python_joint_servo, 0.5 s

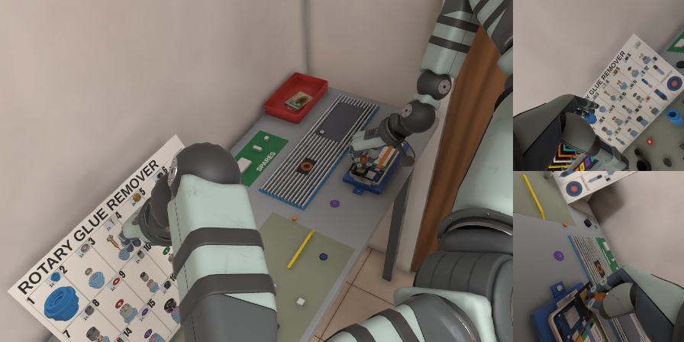R joints 118 51 5 135 -13 49 -76, 385 -250 59, 9 -8 -99, 97 25 7, 0, tips 12 30 104, 20 42 106, 6 43 105, -8 36 47. L joints 148 62 57 121 72 -1 -34, 467 292 331, 0 0 -100, -100 0 0, 81, tips 13 10 103, 18 -89 104, 3 -89 105, -11 -90 102. Torso joints 825. Base. Camera 90 513 879, 45 -54 -71, -83 -54 -11
right.servo_j([2.052, 0.887, 0.092, 2.353, -0.229, 0.850, -1.320])
right.gripper.move(0.000)
right.move_thumb(0.012, 0.030, 0.104)
right.move_index(0.020, 0.042, 0.106)
right.move_middle(0.006, 0.043, 0.105)
right.move_ring(-0.008, 0.036, 0.047)
left.servo_j([2.575, 1.086, 0.987, 2.105, 1.261, -0.009, -0.599])
left.gripper.move(0.081)
left.move_thumb(0.013, 0.010, 0.103)
left.move_index(0.018, -0.089, 0.104)
left.move_middle(0.003, -0.089, 0.105)
left.move_ring(-0.011, -0.090, 0.102)
torso.move(0.825)
base.move(0.000, 0.000, 0.000)

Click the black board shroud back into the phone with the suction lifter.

right.servo_j([1.991, 0.960, 0.061, 2.372, -0.343, 0.905, -1.448])
right.move_thumb(0.016, 0.045, 0.099)
right.move_index(0.018, 0.037, 0.103)
right.move_middle(0.005, 0.041, 0.104)
left.servo_j([2.574, 1.085, 0.987, 2.104, 1.261, -0.008, -0.599])
